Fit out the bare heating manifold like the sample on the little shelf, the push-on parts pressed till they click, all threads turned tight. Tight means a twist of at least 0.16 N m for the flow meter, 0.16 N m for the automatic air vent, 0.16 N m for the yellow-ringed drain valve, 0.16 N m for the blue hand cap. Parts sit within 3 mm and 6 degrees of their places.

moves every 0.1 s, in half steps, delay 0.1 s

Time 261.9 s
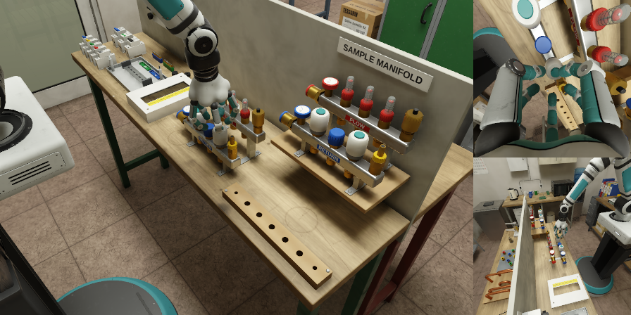C542 R482644448508599511575501434047t500469645i529491645m519525646r482526646l470490646e416505411

R441422457488500510500r499501500
R447430459488500508500i501499501m501501500
R458446469492500505500
R472462479494500504500
R487480489
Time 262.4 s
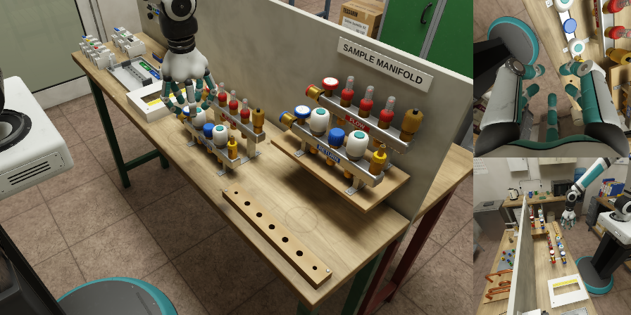C542 R468625438502600502575500434050t500467646i532490646m519527646r481527646l469490646e397497402

hold
R501500498
hold
hold
hold
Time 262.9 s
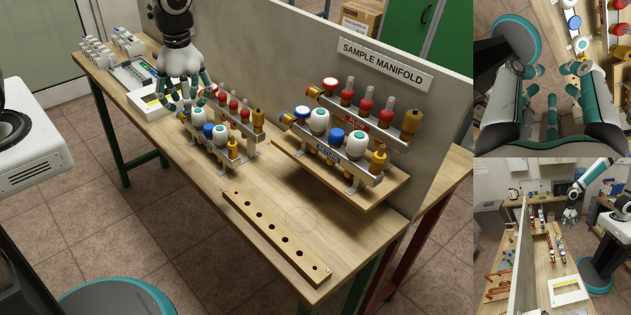C542 R467622436500600500575500434051t500467646i532490647m520527646r481527646l469490646e395496401

hold
hold
hold
hold
hold
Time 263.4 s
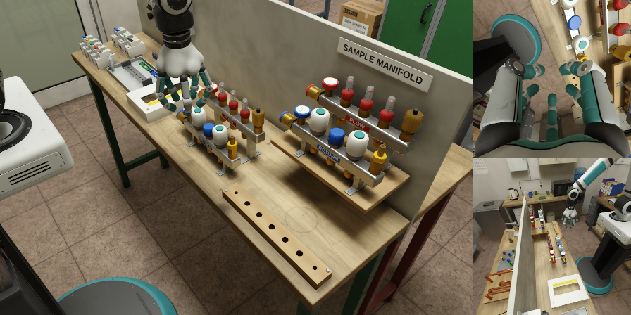C542 R467622437500600500575500434051t500467646i532490647m520527646r481527646l469490646e395496401

hold
hold
hold
hold
hold
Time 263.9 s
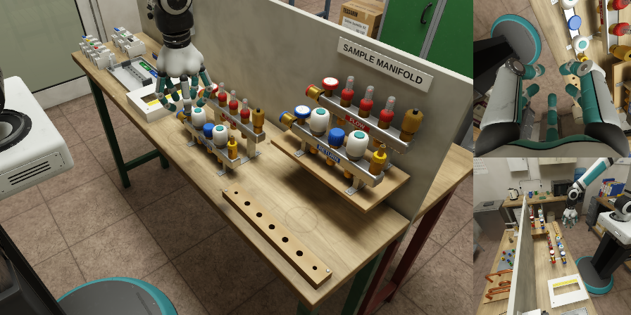C542 R467622437500600500575500434051t500467646i532490647m520527646r481527646l469490646e395496401

done
